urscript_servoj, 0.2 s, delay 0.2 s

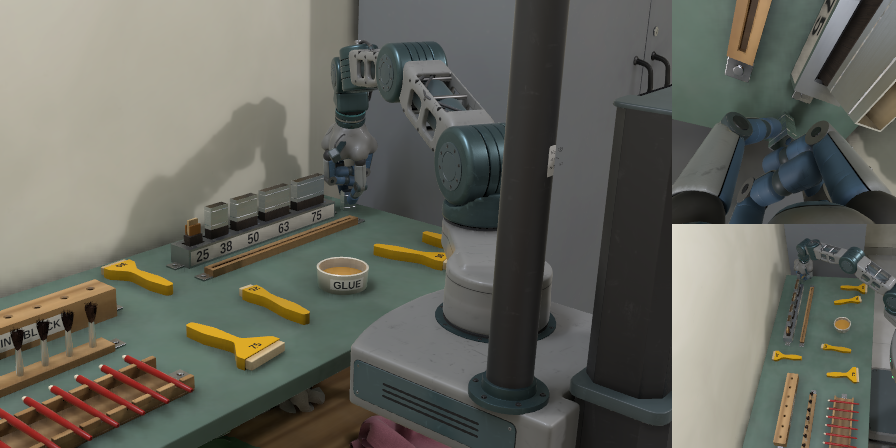R joints 48 -21 63 45 9 59 -14, 678 -427 38, 16 -18 -97, 91 -35 21, 13, tips 0 -17 159, -15 0 128, 0 15 160, 23 0 97. Torso joints 566. Base. Camera -534 1012 615, 62 -72 -33, -75 -66 2
servoj([0.8448, -0.3644, 1.0970, 0.7846, 0.1631, 1.0303, -0.2527])
rq_move(234)
set_thumb([0.000, -0.017, 0.159])
set_index([-0.015, 0.000, 0.128])
set_middle([0.000, 0.015, 0.160])
set_ring([0.023, 0.000, 0.097])
set_torso([0.566])
set_base([0.000, 0.000, 0.0000])

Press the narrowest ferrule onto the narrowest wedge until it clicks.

servoj([0.8390, -0.3602, 1.0656, 0.7851, 0.1708, 1.0608, -0.2645])
rq_move(254)
set_thumb([0.000, -0.006, 0.152])
set_index([-0.018, 0.000, 0.125])
set_middle([0.000, -0.001, 0.152])
set_ring([0.024, 0.000, 0.098])
set_base([0.000, 0.000, -0.0002])
